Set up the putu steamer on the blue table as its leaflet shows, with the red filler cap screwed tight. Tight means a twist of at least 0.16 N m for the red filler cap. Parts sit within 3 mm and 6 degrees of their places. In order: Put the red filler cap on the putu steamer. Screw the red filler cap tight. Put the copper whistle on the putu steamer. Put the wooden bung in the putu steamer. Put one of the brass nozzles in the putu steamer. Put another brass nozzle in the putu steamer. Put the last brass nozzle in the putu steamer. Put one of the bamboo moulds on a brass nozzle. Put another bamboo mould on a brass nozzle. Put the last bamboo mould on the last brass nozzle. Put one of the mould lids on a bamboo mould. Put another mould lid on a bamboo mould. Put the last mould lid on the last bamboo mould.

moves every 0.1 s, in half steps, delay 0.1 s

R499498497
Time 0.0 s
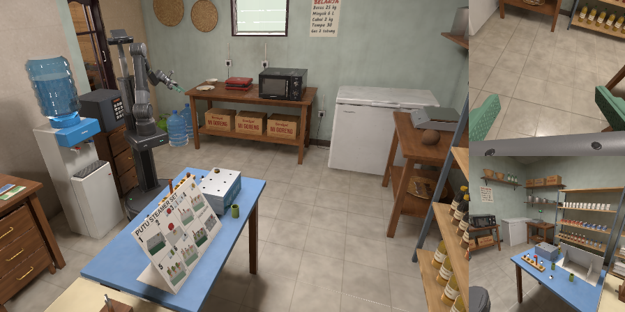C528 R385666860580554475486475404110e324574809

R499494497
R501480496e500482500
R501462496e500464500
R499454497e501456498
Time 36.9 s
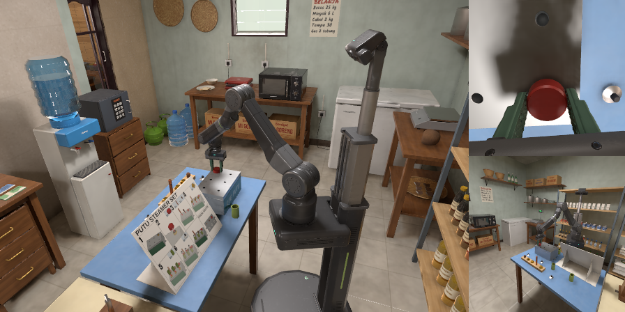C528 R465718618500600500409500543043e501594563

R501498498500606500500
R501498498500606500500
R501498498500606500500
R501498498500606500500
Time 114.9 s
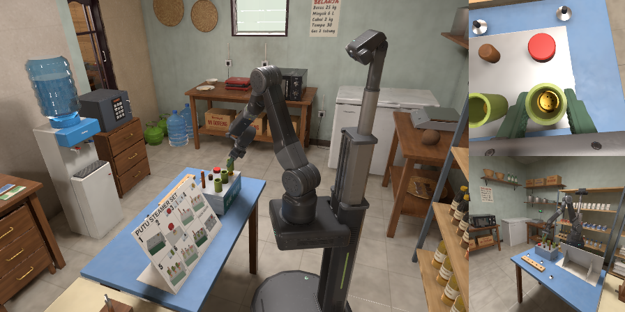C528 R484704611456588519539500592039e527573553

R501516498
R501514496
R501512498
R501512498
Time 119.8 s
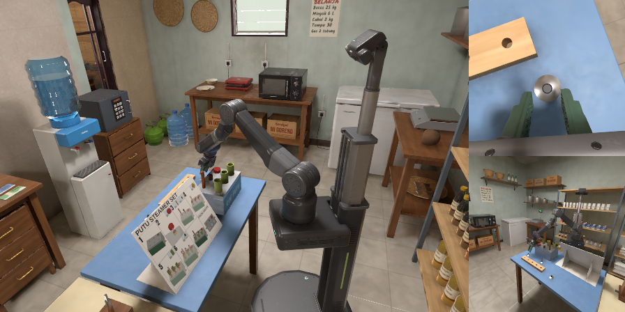C528 R441737644468592523558500581032e493614575

R492526506
R497518501
R501514498
hold
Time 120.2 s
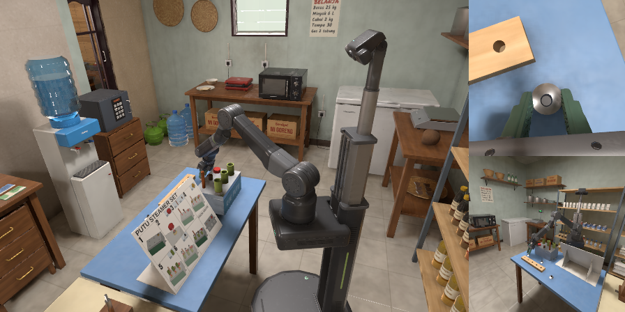C528 R439743645468592523558500581032e491620577

hold
hold
R503498499500500500468
hold
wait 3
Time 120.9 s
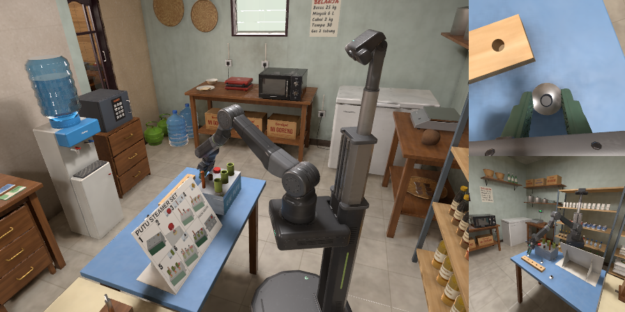C528 R439743645468592523558500581032e490621577

hold
hold
R501498498
R501492498
R501478498
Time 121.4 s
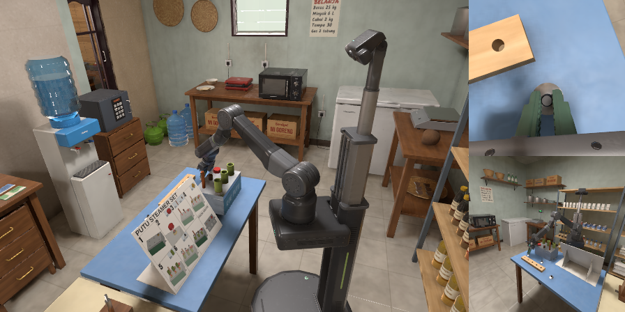C528 R439743645468592523558500581012e490621577

R503460497
R506444494500498500500
R511428487
R516414478500496500500
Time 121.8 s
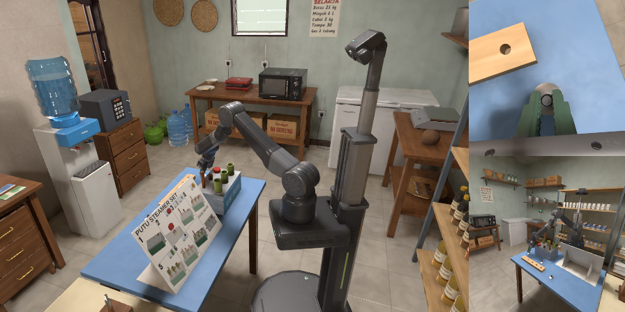C528 R440736645468592523558500582012e492615575

R522410468
R528412457500496500500
R535420449500494500500
R542426441498492499500
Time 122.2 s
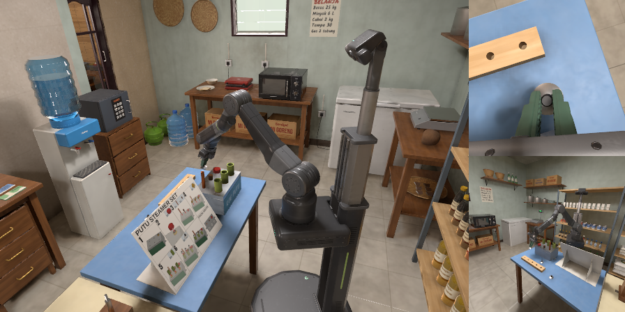C528 R444717638467592522556500583012e499599567

R547434434498492499500
R549442428500492500500
R553450423500492500500
R553456421498492499500
